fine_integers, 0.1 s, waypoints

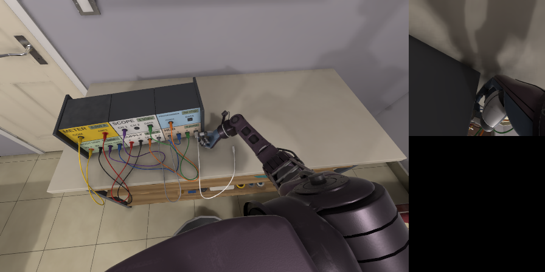R 489 -132 843, 33 94 3, -18 10 -98, 0, tips 12 32 90, 16 43 92, 6 38 52, -8 35 47, -18 35 43. Base. Head -21 58. Camera 113 -27 1477, 50 -19 -85, -36 -93 0
48855,-13213,84342,-14813,4129,-1012,0,1228,3175,9045,1611,4302,9150,564,3796,5239,-811,3529,4742,-1823,3462,4267,0,0,0,-3732,10070

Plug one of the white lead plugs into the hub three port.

49437,-13353,84451,-14793,4180,-1117,0,1744,4965,7801,1978,2619,7783,563,3799,5234,-823,3456,4818,-1766,3372,4335,-12,-14,-3,-3842,10024
